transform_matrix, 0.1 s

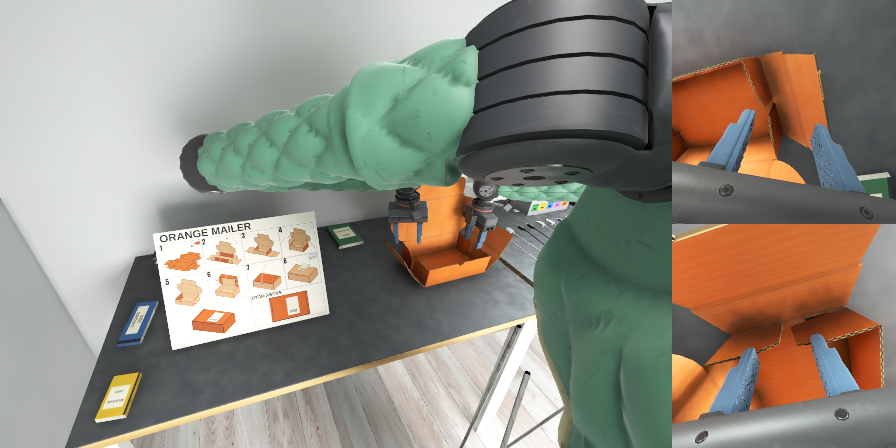R 756 16 83, 2 0 -100, -91 -42 -1, 51. L 612 260 162, 4 -12 -99, 4 99 -12, 55. Base. Camera -222 378 700, 85 11 -51, 13 -99 1
right matrix: 0.417 -0.909 0.015 0.756 -0.909 -0.417 -0.004 0.016 0.010 -0.012 -1.000 0.083; gripper: 0.051
left matrix: -0.998 0.040 0.044 0.612 0.034 0.992 -0.124 0.260 -0.049 -0.122 -0.991 0.162; gripper: 0.055
base: 0.000 0.000 0.000

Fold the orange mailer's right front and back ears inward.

right matrix: 0.416 -0.909 0.008 0.755 -0.909 -0.416 -0.006 0.014 0.009 -0.004 -1.000 0.067; gripper: 0.052
left matrix: -0.990 -0.119 0.075 0.601 -0.127 0.985 -0.119 0.293 -0.060 -0.127 -0.990 0.161
